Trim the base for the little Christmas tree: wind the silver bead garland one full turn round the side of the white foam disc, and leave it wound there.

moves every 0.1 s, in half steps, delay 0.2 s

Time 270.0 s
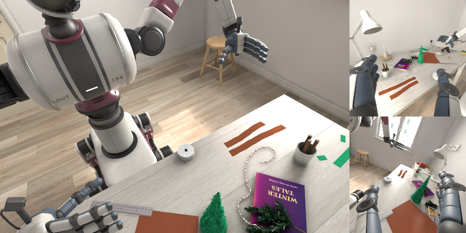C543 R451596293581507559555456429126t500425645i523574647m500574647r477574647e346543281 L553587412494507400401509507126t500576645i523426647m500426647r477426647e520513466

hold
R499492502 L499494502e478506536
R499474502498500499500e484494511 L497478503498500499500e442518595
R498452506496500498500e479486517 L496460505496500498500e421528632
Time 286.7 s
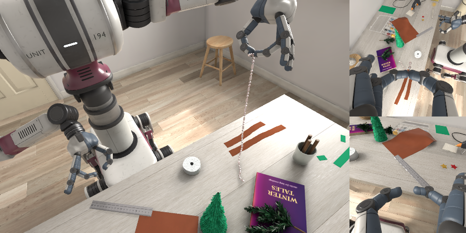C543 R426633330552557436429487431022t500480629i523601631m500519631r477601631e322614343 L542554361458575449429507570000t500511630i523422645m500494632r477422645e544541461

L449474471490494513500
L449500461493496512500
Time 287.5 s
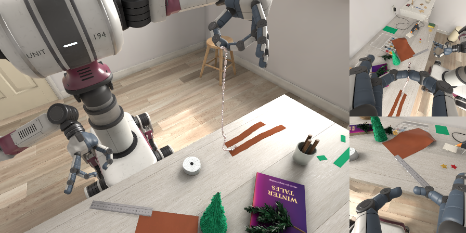C543 R426633330552557436429487431022t500480629i523601631m500519631r477601631e322614343 L522550348451563439423501563000t500511630i523422645m500494632r477422645e546542456

L464532458496496505500t500495497i500499499m500508496r500499499
L469526467496498505500i500498499m500507496r500497499
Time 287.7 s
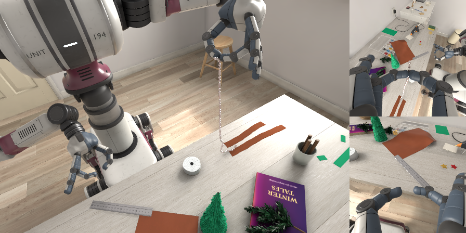C543 R426633330552557436429487431022t500480629i523601631m500519631r477601631e322614343 L518553343450561438422501563000t500511630i523422645m500494632r477423645e546543454

L476518474i500496498r500496498
L488510486499498502500i500496498r500496498
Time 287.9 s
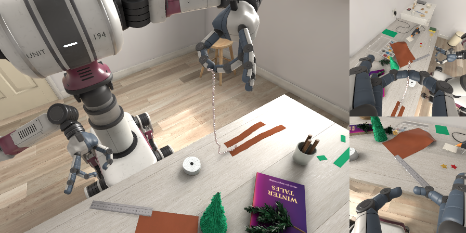C543 R426633330552557436429487431022t500480629i523601631m500519631r477601631e322614343 L514556338450559436421500562000t500511630i523422645m500494632r477422645e547544451

Li500496498r500496498
hold
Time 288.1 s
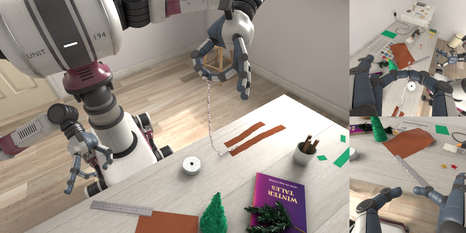C543 R426633330552557436429487431022t500480629i523601631m500519631r477601631e322614343 L512558336450558436421500562000t500511630i523421644m500494632r477420644e547545450

Li500498499
hold
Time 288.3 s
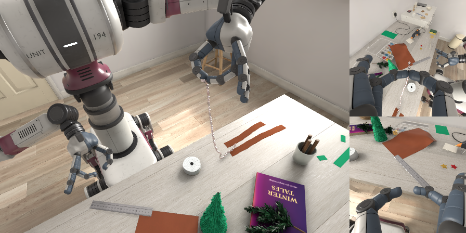C543 R426633330552557436429487431022t500480629i523601631m500519631r477601631e322614343 L512558336450558436421500561000t500511630i523418643m500494632r477418643e547545450

hold
Li500499500
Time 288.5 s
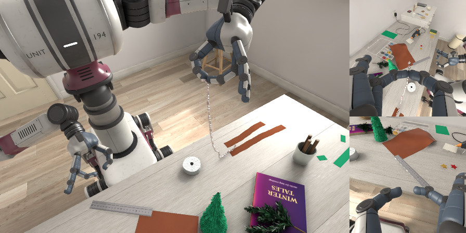C543 R426633330552557436429487431022t500480629i523601631m500519631r477601631e322614343 L512558336450558436421500561000t500511630i523417642m500494632r477417642e547545450

Lr500499500
hold
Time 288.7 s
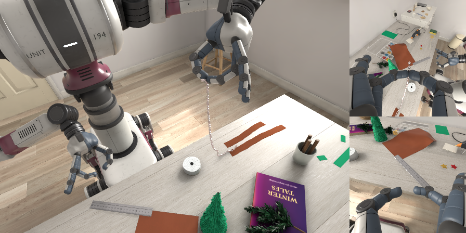C543 R426633330552557436429487431022t500480629i523601631m500519631r477601631e322614343 L512558336450558436421500561000t500511630i523417642m500494632r477417642e547545450

hold
hold
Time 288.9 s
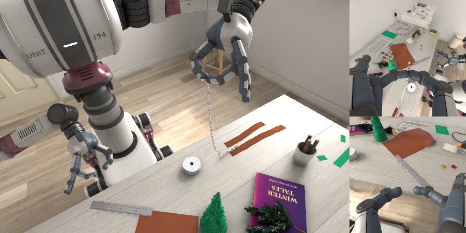C543 R426633330552557436429487431022t500480629i523601631m500519631r477601631e322614343 L512558336450558436421500561000t500511630i523416642m500494632r477416642e547545450

hold
hold
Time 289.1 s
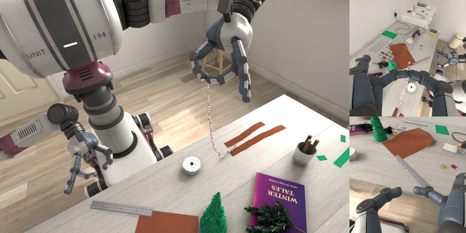C543 R426633330552557436429487431022t500480629i523601631m500519631r477601631e322614343 L512558336450558436421500561000t500511630i523416642m500494632r477416642e547545450

hold
hold
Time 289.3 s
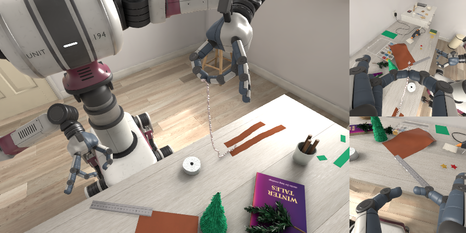C543 R426633330552557436429487431022t500480629i523601631m500519631r477601631e322614343 L512558336450558436421500561000t500511630i523416642m500494632r477416642e547545450

hold
hold
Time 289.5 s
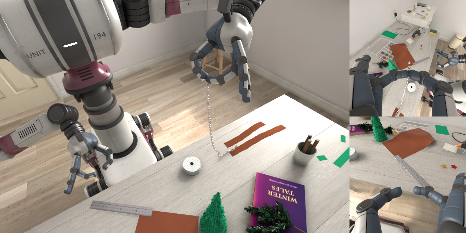C543 R426633330552557436429487431022t500480629i523601631m500519631r477601631e322614343 L512558336450558436421500561000t500511630i523416642m500494632r477416642e547545450

hold
hold
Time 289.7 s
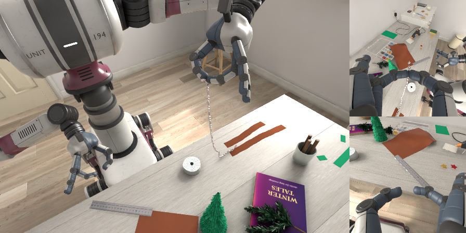C543 R426633330552557436429487431022t500480629i523601631m500519631r477601631e322614343 L512558336450558436421500561000t500511630i523416642m500494632r477416642e547545450

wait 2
L482500490
L464500478
L452500470
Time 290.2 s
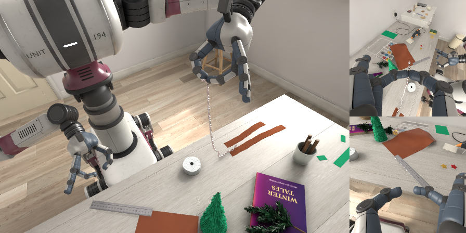C543 R426633330552557436429487431022t500480629i523601631m500519631r477601631e322614343 L512558336450558435421500561000t500511630i523416642m500494632r477416642e547545449

L449498471
L456498476
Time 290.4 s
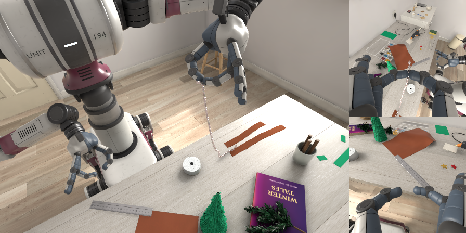C543 R426633330552557436429487431022t500480629i523601631m500519631r477601631e322614343 L507558333450558436421500561000t500511630i523416642m500494632r477416642e548545445

L467500481
L483500488
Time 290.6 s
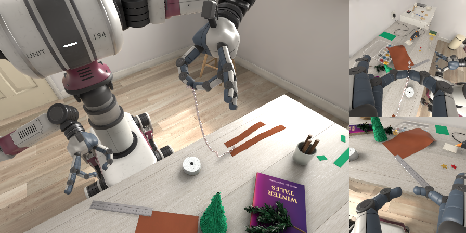C543 R426633330552557436429487431022t500480629i523601631m500519631r477601631e322614343 L502558330450558436421500561000t500511630i523416642m500494632r477416642e549545441

hold
hold
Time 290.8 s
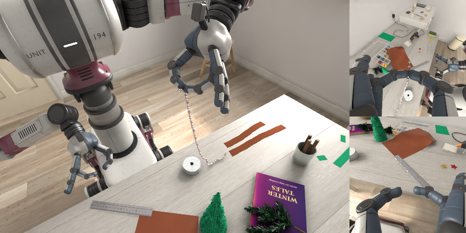C543 R426633330552557436429487431022t500480629i523601631m500519631r477601631e322614343 L499558328450558436421500561000t500511630i523416642m500494632r477416642e549545439

hold
hold
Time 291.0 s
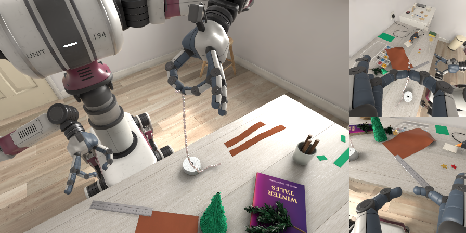C543 R426633330552557436429487431022t500480629i523601631m500519631r477601631e322614343 L498558328450558436421500561000t500511630i523416642m500494632r477416642e549545439

hold
hold
